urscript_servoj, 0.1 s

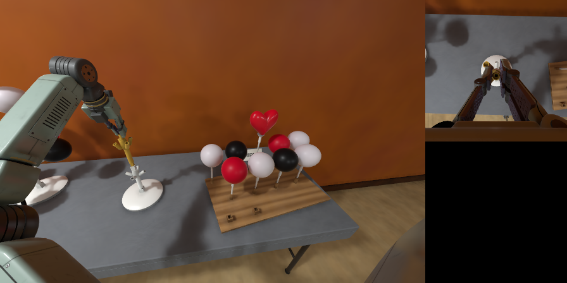R joints -43 103 59 73 91 99 -13, 861 27 382, 39 -14 -91, -36 -93 -1, 13. Torso joints 611. Base. Camera 234 -45 643, 74 -42 -52, -50 -87 0
servoj([-0.7433, 1.8029, 1.0383, 1.2823, 1.5895, 1.7284, -0.2203])
rq_move(227)
set_torso([0.611])
set_base([0.000, 0.000, 0.0000])

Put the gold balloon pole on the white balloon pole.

servoj([-0.7490, 1.7930, 1.0428, 1.2972, 1.5925, 1.7217, -0.2258])
rq_move(255)
